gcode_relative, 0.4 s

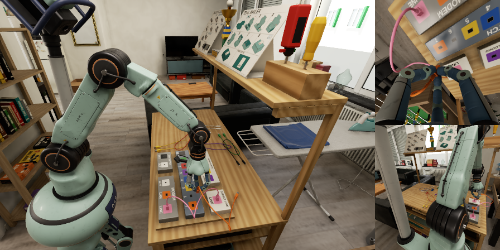R 473 -93 988, -1 -14 -99, 88 47 -7, 6, tips 0 -12 145, 6 4 144, -11 7 145. Base. Camera 346 -585 1580, 14 85 -50, 99 -16 0

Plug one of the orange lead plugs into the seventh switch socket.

G91 G1 X-11.0 Y1.8 Z-45.0 A-8.6 B-0.1 C1.0 S0.0
M100 (thumb) 0.0 -2.6 1.6
M100 (index) 2.1 1.0 0.3
M100 (middle) -2.0 1.0 2.0
